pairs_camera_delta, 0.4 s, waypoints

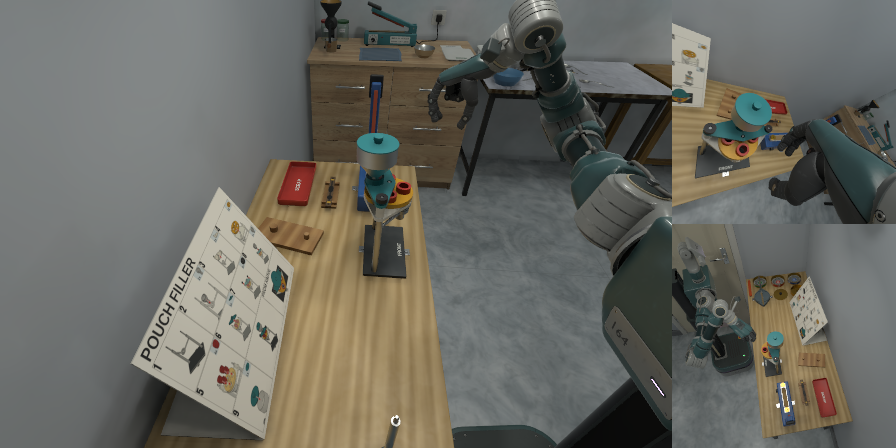R 238 -222 766, 1 75 66, -72 -45 52, 41, tips 15 19 124, 24 74 126, 6 75 125, -10 41 65, -21 39 60. Base. Camera 734, 0 -76 -65

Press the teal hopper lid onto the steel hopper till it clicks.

position x=+20 y=+0 z=-3 rotation rx=-0.2 ry=+0.0 rz=-0.2 grip=-1 thumb thumb_x=+0 thumb_y=+0 thumb_z=+0 index index_x=+0 index_y=+0 index_z=+0 middle middle_x=+0 middle_y=+0 middle_z=+0 ring ring_x=+0 ring_y=+0 ring_z=+0 little little_x=+0 little_y=+0 little_z=+0 | base forward=+0 left=+0 turn_left=+0.0
